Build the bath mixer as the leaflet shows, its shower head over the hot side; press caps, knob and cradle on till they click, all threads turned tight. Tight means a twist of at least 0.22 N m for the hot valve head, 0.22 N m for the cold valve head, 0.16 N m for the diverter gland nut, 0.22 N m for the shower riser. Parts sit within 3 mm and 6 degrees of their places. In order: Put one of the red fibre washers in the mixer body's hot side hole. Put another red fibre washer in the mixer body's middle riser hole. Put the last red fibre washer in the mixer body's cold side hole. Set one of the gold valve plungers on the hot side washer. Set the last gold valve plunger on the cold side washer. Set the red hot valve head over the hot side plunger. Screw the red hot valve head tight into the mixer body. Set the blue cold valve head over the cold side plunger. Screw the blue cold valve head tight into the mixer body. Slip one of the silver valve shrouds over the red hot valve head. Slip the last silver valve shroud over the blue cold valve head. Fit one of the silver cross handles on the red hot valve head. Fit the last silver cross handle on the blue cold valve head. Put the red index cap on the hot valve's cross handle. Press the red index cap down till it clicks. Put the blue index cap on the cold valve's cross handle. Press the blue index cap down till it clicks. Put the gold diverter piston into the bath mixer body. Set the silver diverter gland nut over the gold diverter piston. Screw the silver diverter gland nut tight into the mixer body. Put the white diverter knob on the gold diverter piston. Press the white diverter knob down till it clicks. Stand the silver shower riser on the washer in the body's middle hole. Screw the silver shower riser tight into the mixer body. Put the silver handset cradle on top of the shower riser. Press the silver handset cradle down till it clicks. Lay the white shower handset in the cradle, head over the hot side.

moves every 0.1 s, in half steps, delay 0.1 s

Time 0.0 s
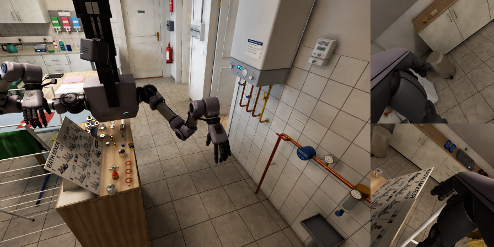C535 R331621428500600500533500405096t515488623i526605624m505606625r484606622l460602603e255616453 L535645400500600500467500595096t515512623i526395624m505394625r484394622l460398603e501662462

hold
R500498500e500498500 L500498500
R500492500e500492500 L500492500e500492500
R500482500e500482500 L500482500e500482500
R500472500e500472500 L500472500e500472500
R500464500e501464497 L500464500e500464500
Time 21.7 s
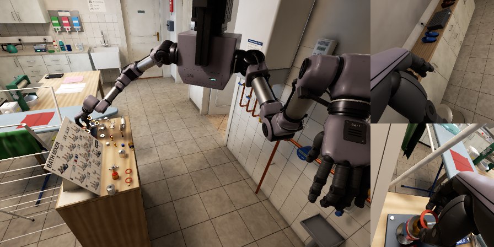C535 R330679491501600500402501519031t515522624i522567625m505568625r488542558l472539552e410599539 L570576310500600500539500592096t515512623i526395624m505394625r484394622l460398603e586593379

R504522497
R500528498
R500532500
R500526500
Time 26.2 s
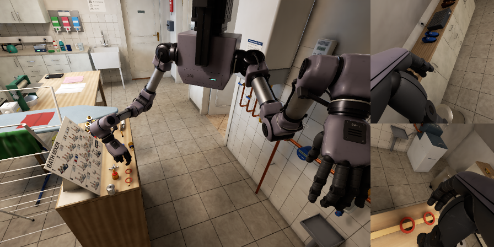C535 R418681417500600499590500456050t515514624i523579625m505580626r489540566l473538559e435634498 L570576310500600500539500592096t515512623i526395624m505394625r484394622l460398603e586593379

R533542435502460500500
R521566465502476502500
R510564486500490502500
R502542498
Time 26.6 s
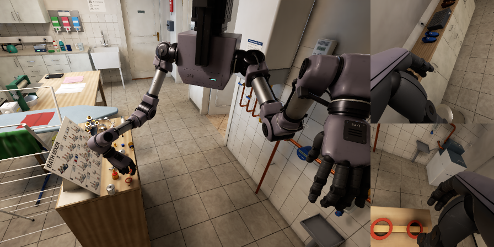C535 R424691405500600500598500481050t515514624i523579625m505580626r489540566l473538559e445633471 L570576310500600500539500592096t515512623i526395624m505394625r484394622l460398603e586593379

R500520502
hold
R498500500
hold
R498510500
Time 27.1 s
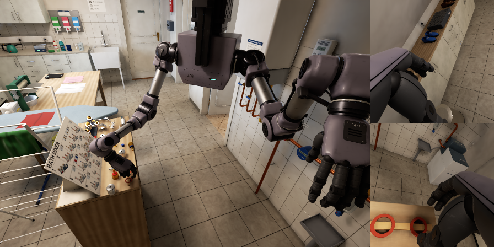C535 R424694405500600500598500481050t515514624i523579625m505580626r489540566l473538559e445633470 L570576310500600500539500592096t515512623i526395624m505394625r484394622l460398603e586593379

R498526498
R500538498
R500538498
R498536498
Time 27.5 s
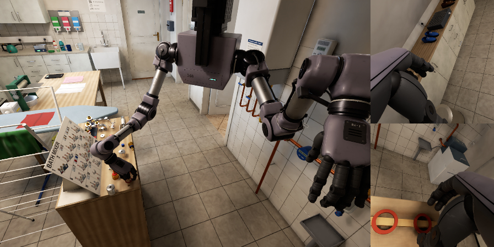C535 R424700405500600500598500480050t515514624i523579625m505580626r489540566l473538559e445632468 L570576310500600500539500592096t515512623i526395624m505394625r484394622l460398603e586593379

R498530500
R500518500
hold
R500502500
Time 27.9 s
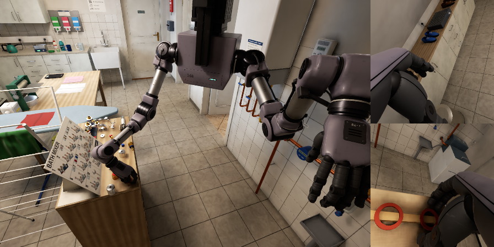C535 R424704405500600500598500480050t515514624i523579625m505580626r489540566l473538559e445631466 L570576310500600500539500592096t515512623i526395624m505394625r484394622l460398603e586593379

hold
Rm500499500
Rt500504500i500496500m500496500
Rt500505500i500495500m500495500
Rt500505500i500495500m500494500
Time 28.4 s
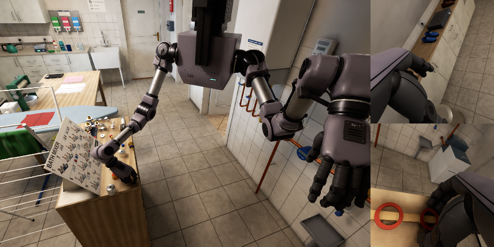C535 R424705405500600500598500480047t515516624i523578625m505577626r489540566l473538559e445631466 L570576310500600500539500592096t515512623i526395624m505394625r484394622l460398603e586593379

Rt500504500i499495500m500494500
Rt500504500i500495500m500494500
Rt500504500i499495500m500494500
Rt500504500i499495500m500494500
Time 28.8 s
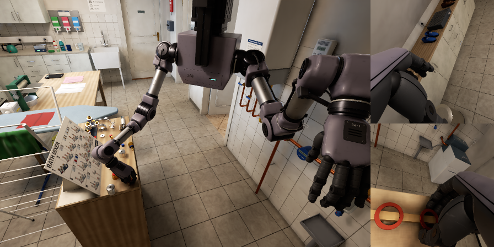C535 R424705405500600500598500480034t515521625i523571625m505570626r489540566l473538559e445631466 L570576310500600500539500592096t515512623i526395624m505394625r484394622l460398603e586593379

Rt500499500i499494500m500499500
Rt500502499i500499499m500498499
R500500500t500507498i500498499m500497498r500500498l500500499
Rt501511498m500496498r500500497l500500497
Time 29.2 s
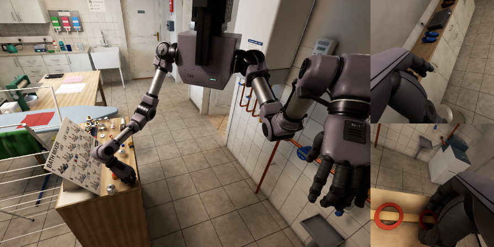C535 R424705405500600500598500480033t515520624i522568625m505568626r489540566l473538559e445631466 L570576310500600500539500592096t515512623i526395624m505394625r484394622l460398603e586593379

Rt501508499m500497499
R500486500r500500497
R500466500i500497499m500496499r500500497l500500498
R488456516502512500500l500500498
